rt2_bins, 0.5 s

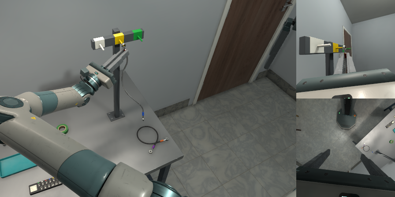R 520 53 740, 0 0 -100, 0 100 0, 128. L 620 624 514, 92 -24 30, -28 -95 10, 9. Camera -112 224 1135, 64 24 -73, 43 -90 9

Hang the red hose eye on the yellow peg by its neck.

0 128 128 128 128 128 128 0 134 138 126 128 128 128 255
